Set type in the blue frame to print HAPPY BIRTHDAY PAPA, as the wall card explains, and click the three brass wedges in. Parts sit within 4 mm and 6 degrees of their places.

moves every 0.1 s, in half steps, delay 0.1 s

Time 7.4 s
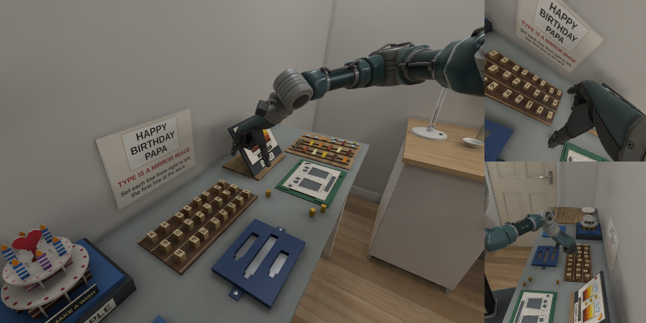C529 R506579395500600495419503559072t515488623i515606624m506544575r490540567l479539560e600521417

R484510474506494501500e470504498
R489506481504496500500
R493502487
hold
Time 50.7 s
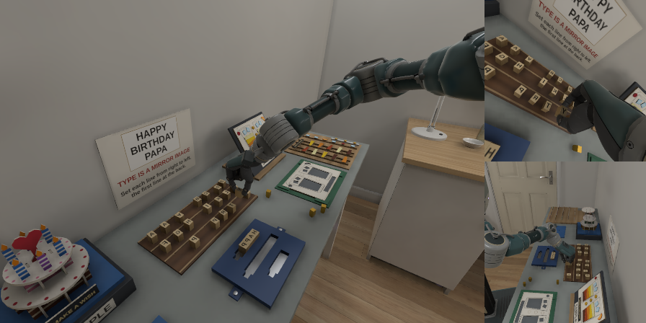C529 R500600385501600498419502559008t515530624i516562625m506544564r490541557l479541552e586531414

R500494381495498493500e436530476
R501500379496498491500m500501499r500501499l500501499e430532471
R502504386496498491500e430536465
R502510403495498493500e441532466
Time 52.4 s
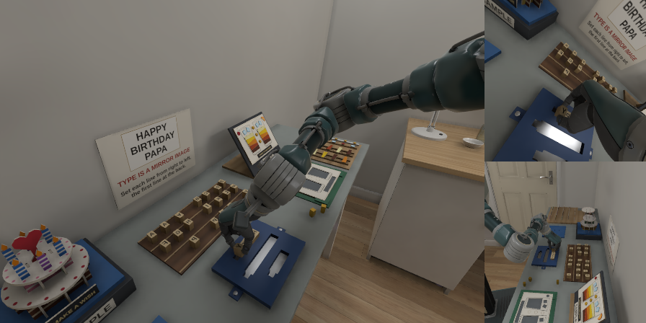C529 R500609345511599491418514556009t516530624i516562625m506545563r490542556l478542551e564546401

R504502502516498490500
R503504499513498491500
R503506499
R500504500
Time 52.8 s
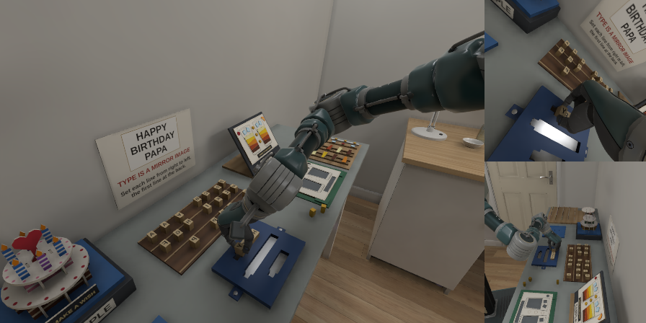C529 R500610346516599499419514557009t516530624i516562625m506545563r490542556l478542551e561547398

R499502502
R496502503
R496502500499500502500
R501502498500500509500
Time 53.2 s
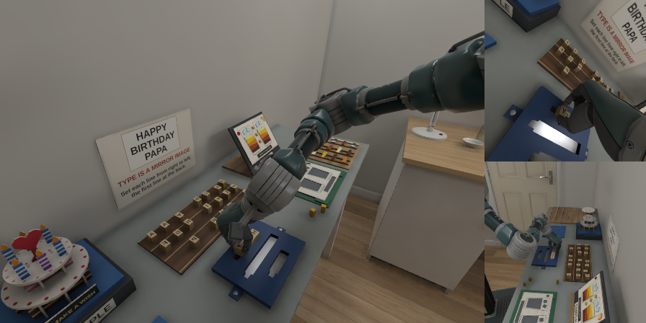C529 R500610346516599499419514556009t516530624i516562625m506545563r490542556l478542551e561547398

R505504498501500516500
R508506497503500520500
R509506496503500521500e518506505
R506506496501502516500e513502505
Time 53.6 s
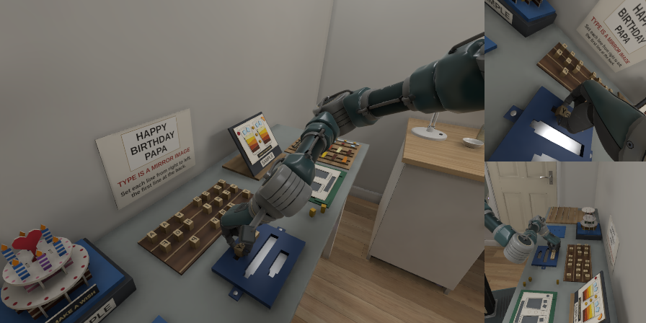C529 R500612346503600501418502556009t516530624i516562625m506545563r490542556l478542551e565548399

R504504497
R504504497499500502500
hold
hold
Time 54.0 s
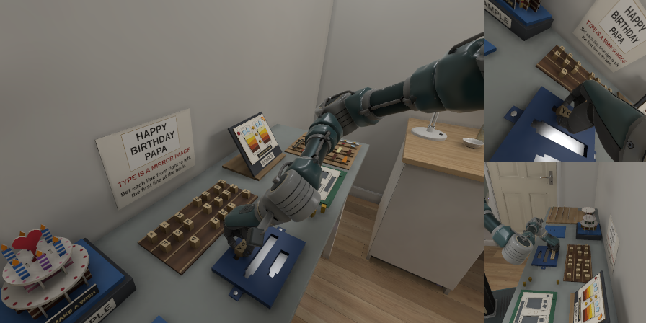C529 R500612346499600500418500557009t516530624i515562625m506545563r490542556l478542551e566548400

Rt500509498i501492498r500501500
R502502496500498500500t500503499i500497499r500501500
Rt500499500i500501500r500499500
R503504499500500500500t500499500i500501500r500499500
Rt500498500i500502500
R504502497501502498500t500497500i500503500
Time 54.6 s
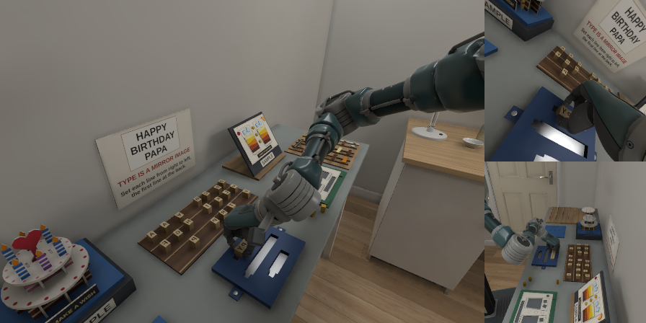C529 R500612346499600500417499556011t515529624i515563625m506545563r490542556l478542551e566548400

R504496497t500493500i500507500m500500502r500500501l500499501
R501488498t500491500i500509500m500501504r500498503l501497503
R501476498t500495500m500498507r500499506l501498505
R501468498t500499500i500502500m500498508l500499503
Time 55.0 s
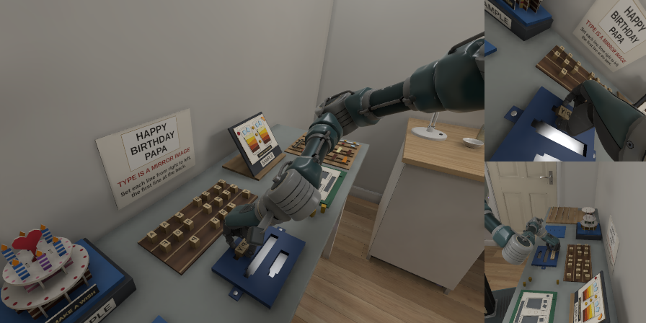C529 R500611346500600500418500557022t515521624i515571625m506546566r490541558l478540553e566548400

R494466508m500498507r500500503l500501504
R484468523r500500502l500500503
R470474541r500500502l500500503
R459480558500502500500r500500502
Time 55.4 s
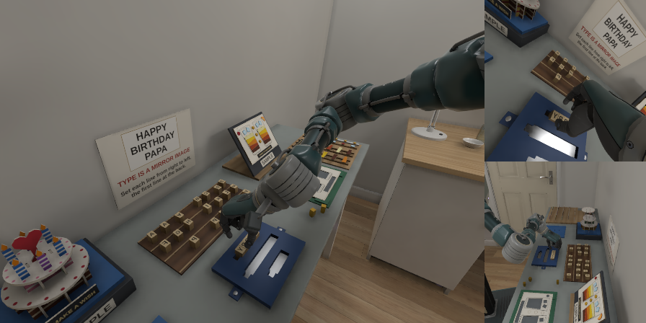C529 R498604349500600500418500557021t515521624i515572625m506543574r490541563l478540557e567544403

R449486575500504500500r500500502e510466521
R441490585r500500502l501500501e508466520
R436490591499504502500e506472514
R437494589e502478510
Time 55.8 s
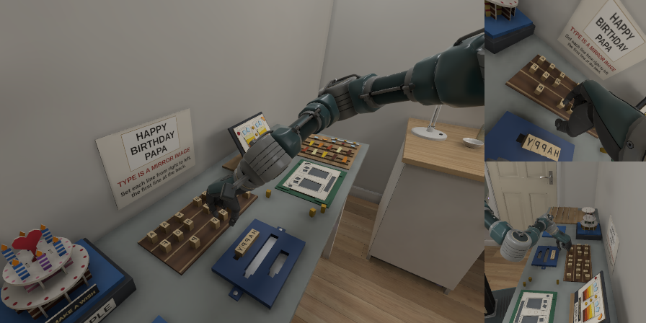C529 R487601366500600500419500559021t515521624i515572625m506543574r490540565l479540559e568537406

R440498586l500499501
R444502579502502501500
R452506568502504501500
R462512553
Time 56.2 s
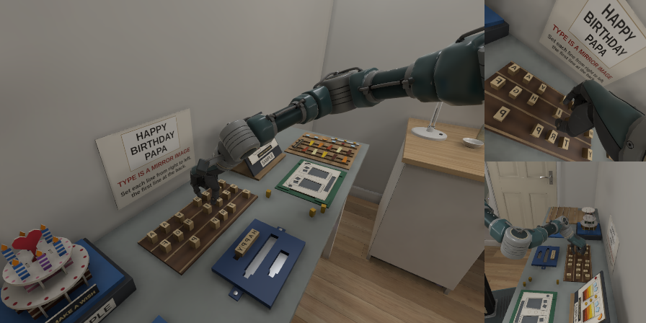C529 R474601385500600499420500560021t515521624i515572625m506543574r490541566l479539560e566535407

R474518538
R484522523
R494516508
hold
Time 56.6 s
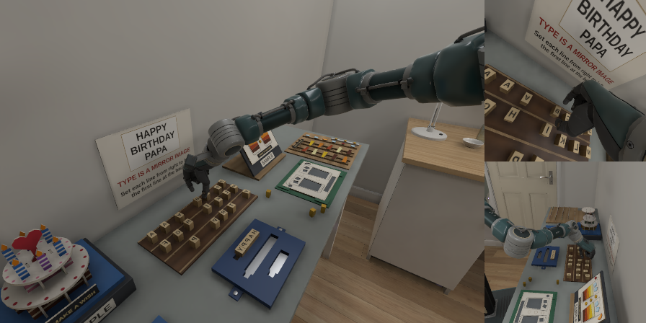C529 R469606392500600499421500561021t515521624i515572625m506543574r490541566l479539560e565537405

hold
R501498498500502500500
hold
hold
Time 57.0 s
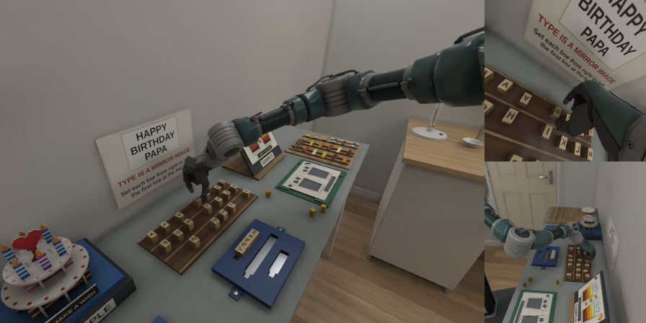C529 R468606393500600499421500562021t515521624i515572625m506543574r490541566l479539560e564537405

hold
R499510497t500505500i500496500
R496520498
R496524498t500501500i500499500
R499522497t500505499i500495499m500500499r500500499l500500499
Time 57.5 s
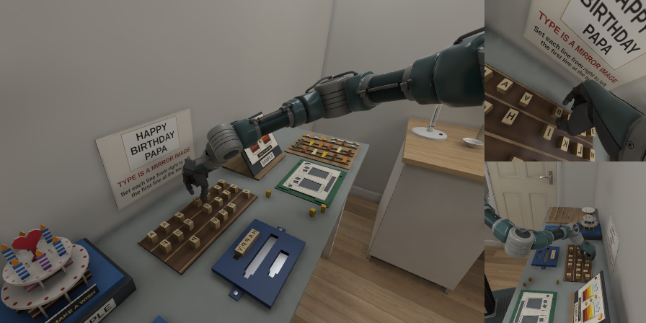C529 R468609393500600499421500562016t515526624i516569625m506543574r490541566l479539560e563538404

R502518496t500501500i500498500m500500501r500499500
R503510499499500502500t500502500i500497500m500501500
Rt500506499i500494499m500501498r500500498l501501498
R503500499500500500500t500499500i500501500m500500501r500501500l501500500
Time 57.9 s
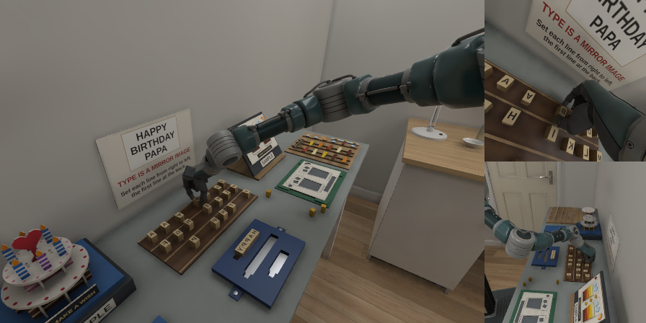C529 R468612393499600499421500561013t515527624i516566625m507544574r490540566l478539559e564540403

Ri499502500m500500501l500500501
Ri499503501r500500502
Rt500501501i500499501
Rt499504500i500496500
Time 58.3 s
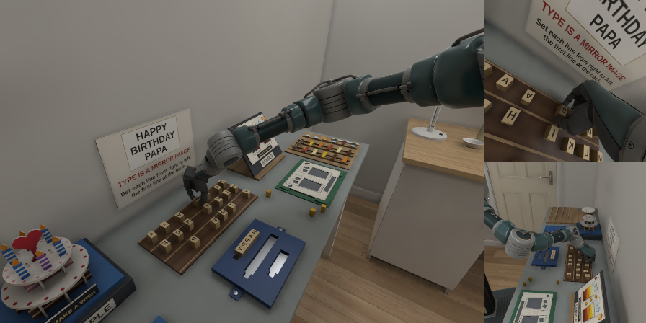C529 R468612393499600499421500561014t515527624i515567626m507544574r490540566l478539560e564540403

Rt500505500i501493500
Rt500505500i501493500
Rt500501499i500498499
Rt501506498i501494497m500500499r500500499l501500499
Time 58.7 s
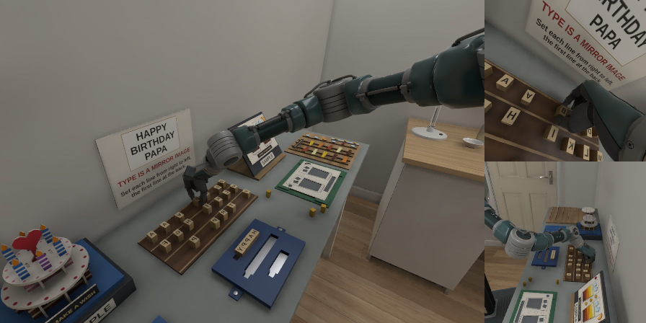C529 R468612393499600499421500561009t515529625i516563626m507544574r490540566l478539560e564540403

Rt501510497i501490496m500500497r500500497l501500497
Rt501512497i501489497
R501496498m500500497r500500497l501500497
R501488498m500500497r500500497l501500497
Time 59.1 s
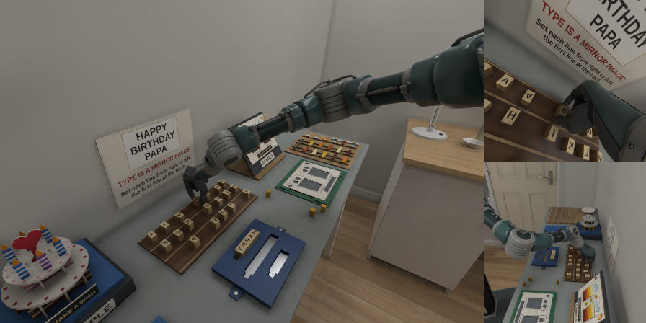C529 R468612393499600499421500561008t515530624i515562625m507544571r491540563l479539557e564540403

R501478498m500500497
R502464496m500500497r500500497l500500498e500480509
R503456495m500500497r499500497l500500498
R514458489
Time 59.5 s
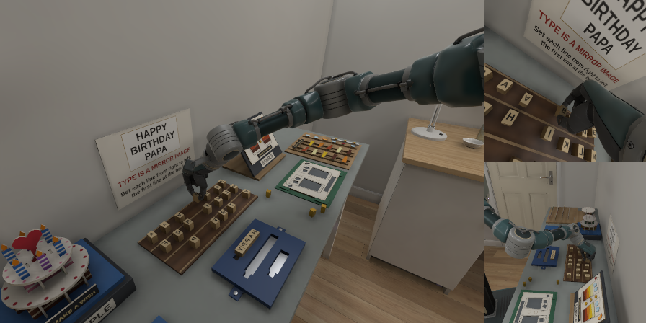C529 R468606393499600499421500561008t515530624i515562625m507544567r491540560l479539554e564536405

R531466480499498497500m500500497r500501498l500501498
R551474465497498496500
R569480452496498495500m500500497r500501498
R589488440496498494500
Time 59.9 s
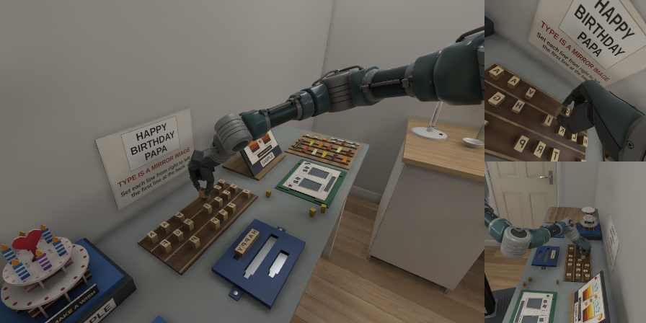C529 R478600386501600497420503560008t515530624i515562625m507544564r491541558l479540552e570534409

R601492430495498493500m500501498r499501499l500501499e545490518
R607496426495496493500e544490515
R609500427496496491500e542494515
R602504431496496491500r500502499l500501500e536502509
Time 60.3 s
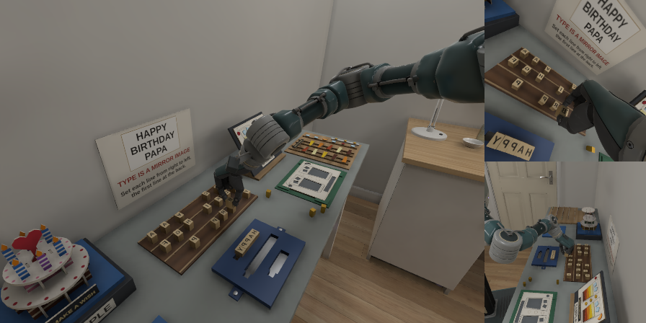C529 R500599371506600494419508558009t515530624i515562625m507545562r490541557l478541551e579533412

R596508434495498493500e528506503
R583512443496498494500e523506503
R566516453496498494500
R547522465
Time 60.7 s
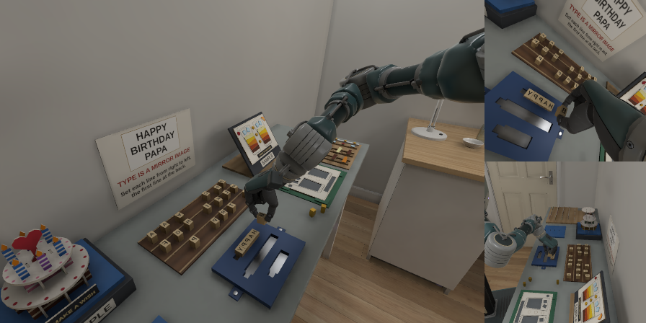C529 R517601360510599492419513557009t515530624i515562625m507545562r490543556l478542551e584534412

R530526477
R515528488498498499500
R507526495
R503518499
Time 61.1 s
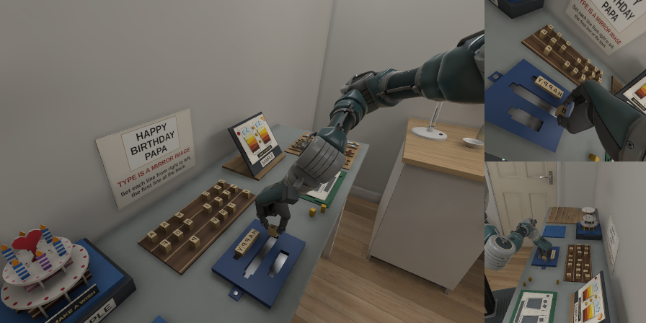C529 R521607357511599491418514556009t515530624i515562625m507545562r490543556l478542551e585537411

R501510498
hold
R501502498
hold
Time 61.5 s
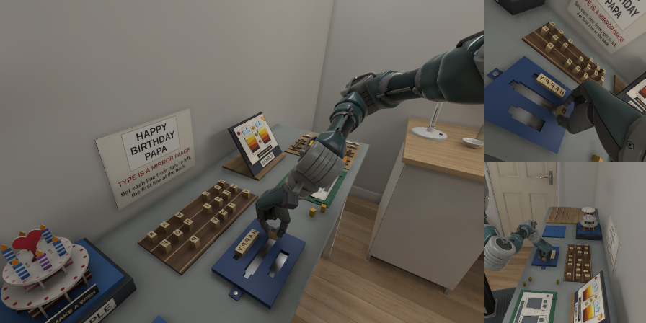C529 R521609357511599491418514556009t515530624i515562625m507545562r490543556l478542551e585538411

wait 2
R503504499502504501500
R505510503502506501500
R503510504
R498504504
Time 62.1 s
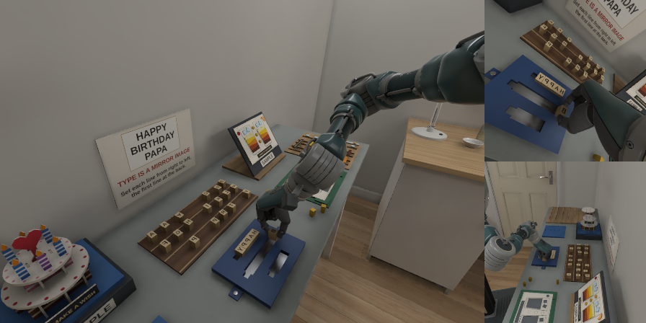C529 R522610357511599491420514558009t515530624i515562625m507545562r490543556l478542551e586539411

R496502503
R495500502501500503500
R500502500504500506500
R504504497508500511500
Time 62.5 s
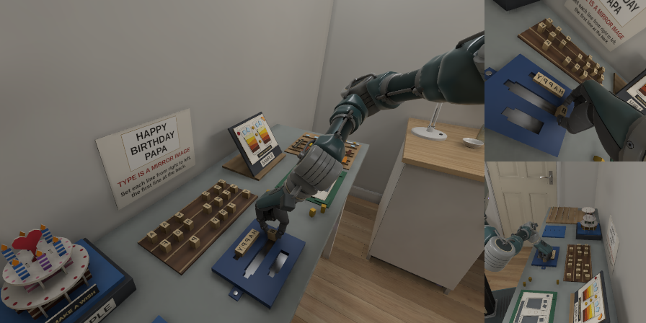C529 R521611358509599491420513558009t515530624i515562625m507545562r490543556l478542551e586539411

R507506495510500516500
R507506495512500517500
R508506497508500511500
R505504498
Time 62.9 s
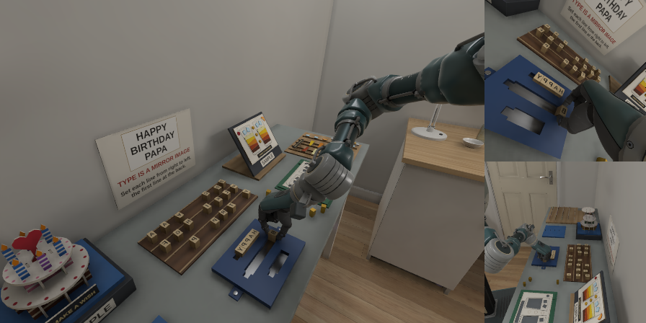C529 R522612358499600499419500559009t515530624i515562625m507545562r490543556l478542551e588542410

hold
hold
Rt501506499i501495499
Rt500499500i500499500
Ri500501500
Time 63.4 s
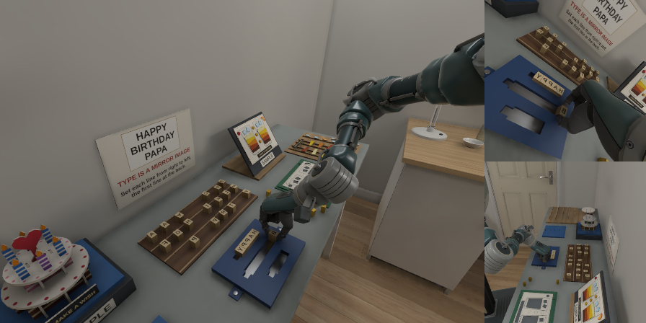C529 R522612358498600499419499559009t515529624i515562625m507545562r490543556l478542551e588542410

Rt500498500i500502500
Rt500498500i500503500
Rt500497500i500503500
R504498497t500492500i500509500m500499504r500498504l501498502
R504490497t500491500i499511500m500498507r500499504l501498503
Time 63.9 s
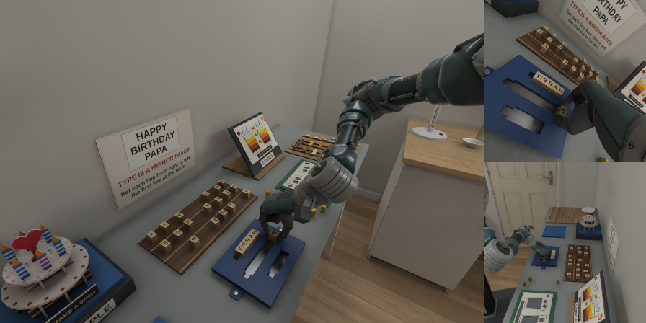C529 R522612358498600499419499559013t515527624i516565625m507545562r490543556l478542551e588541410

R501476498t500494500i499508500m499499508r500498507l501498506
R498468499t500500501i500501500m499500506e496482507
R486464506t500502500m500500505r500500503l500499503
R469466516500502500500m500500502r500500502l500500502
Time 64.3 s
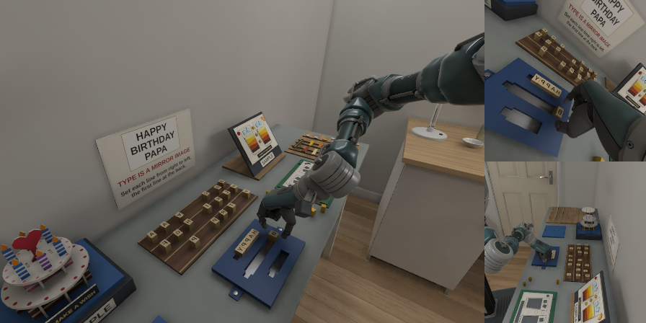C529 R522607359499600499419500559024t515520625i515573625m506544571r490541563l479539557e587539411

R448472527m500500502r500500502l500500502
R428478540
R407484551500502500500r500500502
R391490559m500500501e460486495
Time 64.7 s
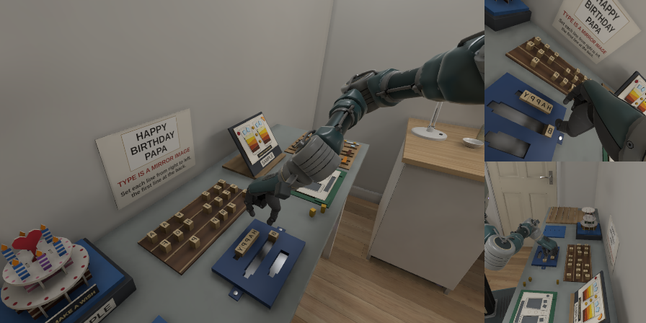C529 R509602366499600499420500559021t515521624i515572625m506543573r490541565l479539559e583536412

R390494561e454488493
R399498557502502501500e454496488
R416504547e458504485
R432510537e464504486
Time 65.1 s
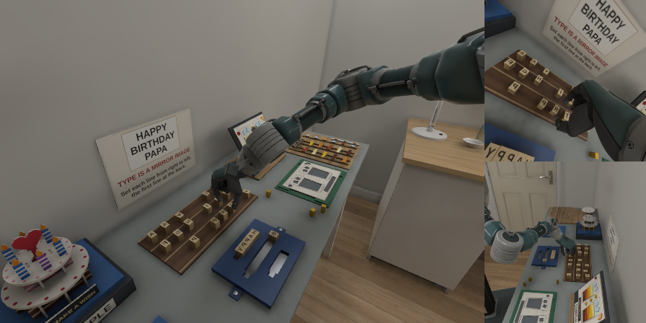C529 R486601379499600499421500561021t515522624i515572625m506543574r490541566l479539559e573534409

R452520527
R471526517
R487518507
R497506501
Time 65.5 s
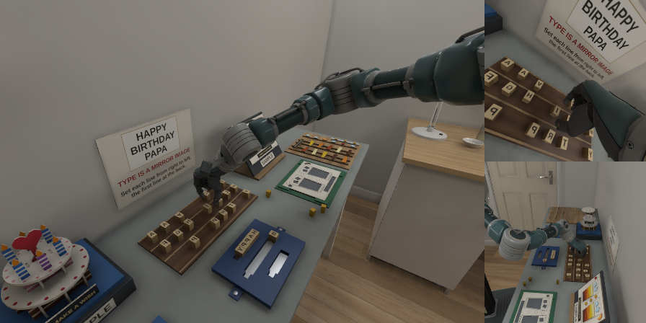C529 R477605385499600499421500561021t515522624i515572625m506543574r490541566l479539559e569536407

hold
hold
hold
R500510496t500502500i500498500
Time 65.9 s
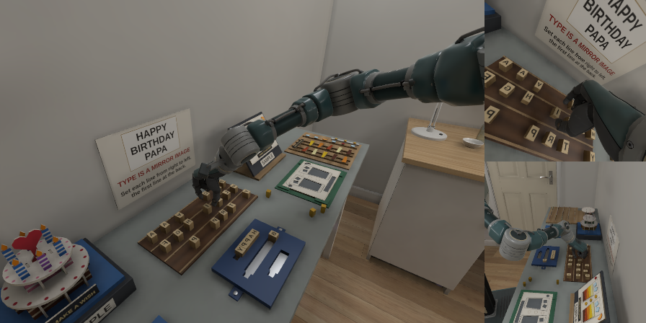C529 R477606385499600499421500561021t515522624i515572625m506543574r490541566l479539559e569536407

R498520495t500504500i500496500
R497524496t500504500i500496500
R499522497r500500499
R501516498t500507499i500493499m500500498r500500497l500500498
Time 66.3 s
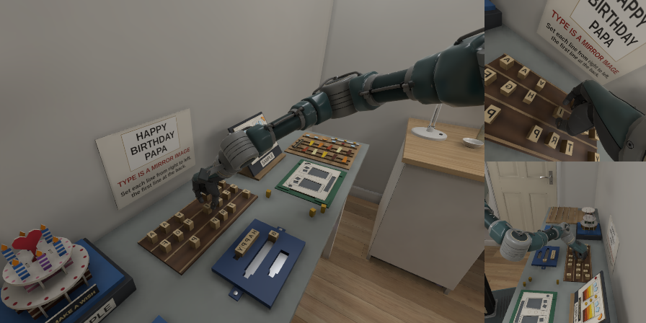C529 R476610384499600499421500561016t515525624i515569625m506543574r490541566l479539559e568539406

R503510499t499500500i500499500m500501500r500499500l500500501
R501504498t500504499i500495499m500500499r500499500l501500500
Rt500498501i500502501m500500501r500500501l501500501
hold
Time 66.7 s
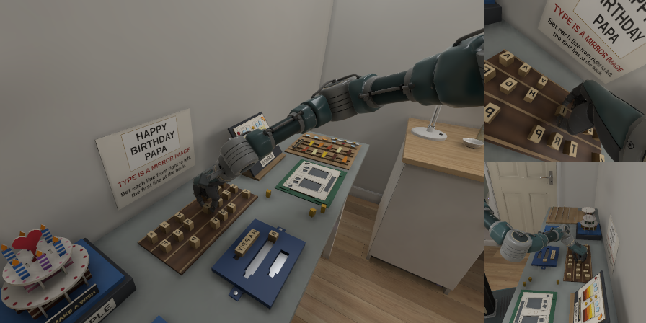C529 R476612385499600499421500561011t515528624i516565625m506543573r490540566l479539559e568539405

hold
Rt500503500i499497500
Rt500506500i500493500
Rt500506500
Rt500501499i500497499
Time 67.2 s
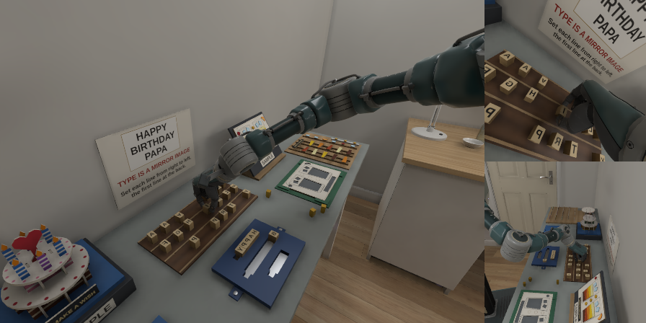C529 R476612384499600499421500561009t515530625i515564626m506543574r490540566l479539559e568539405

Rt501505498i501494498
Rt501510497i502490497m500500497r500500497l500500498
Rt501513496i502488496
R503490499t501513497m500500497r500500497l501500497
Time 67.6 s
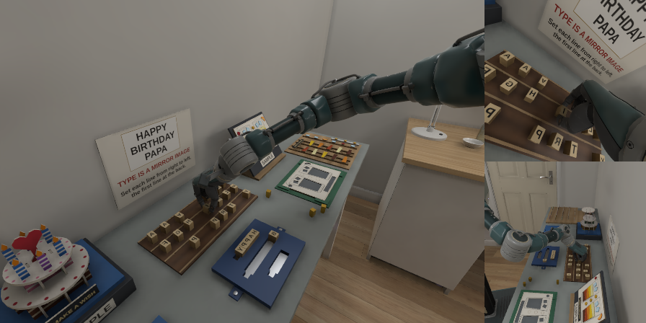C529 R476612384499600499421500561008t515530624i516563626m506543572r490540564l479539558e568539405

R503478499m500500497r500500497
R501462498t501512497m500500497r500500497l501501498
R505456496m500500497r500500497l500500498
R515456488501500498500
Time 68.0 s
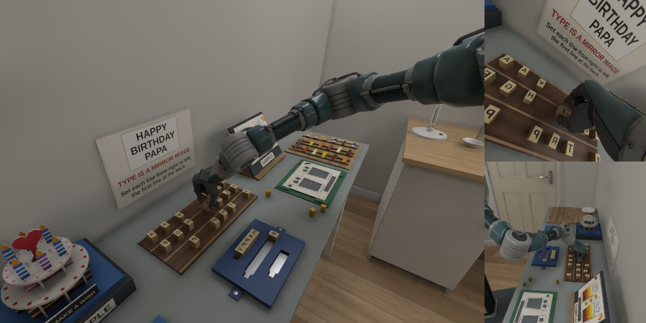C529 R476607385499600499421500561008t515530624i516562625m507544569r490540561l479540555e569537407

R530462477499500497500m500500497r500500497l500500498
R549472462498500495500e518484514
R569482448496498494500e524486514
R589490435495496493500m500501497r499501499l500501498e533490515
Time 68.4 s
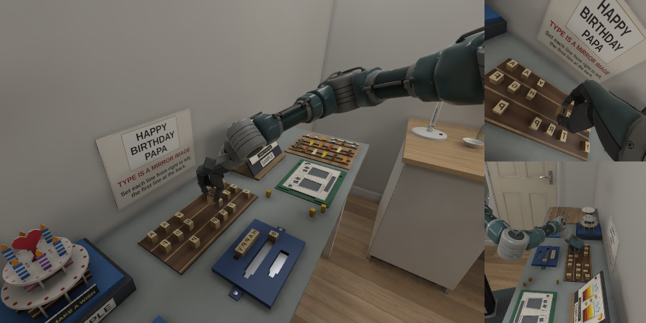C529 R484600379501600498420502561008t515530624i516562625m507544566r491540558l479540553e573534410

R601494426493496492500
R603500425494496490500
R597504428494496490500r500501499l500501499
R584510437496498491500
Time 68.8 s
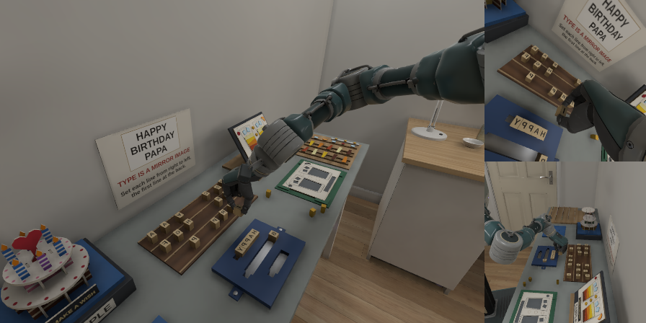C529 R505599364507600494419509558008t515530624i516562625m507545563r490541557l478541551e579535411

R567516449496498494500
R546524463497498496500r500502499
R531530475497498496500e504510497
R516530486
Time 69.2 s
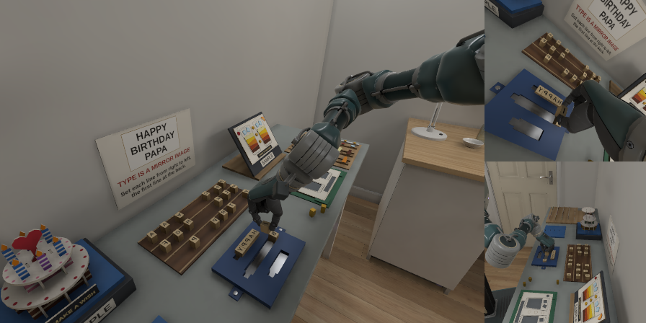C529 R518603354510599492419513557008t515530624i516562625m507545563r490542556l478541551e581538410

R505526496
R501520498
R501512498
hold
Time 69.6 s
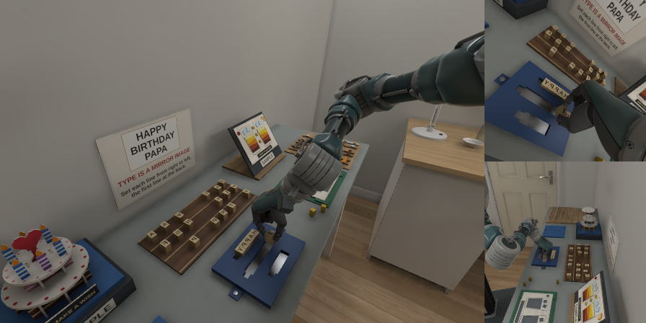C529 R519608353511599491419514556008t515530624i516562625m507545563r490543556l478541551e581540410

hold
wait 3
R504506500501504503500
R506512501503506504500
R504510502
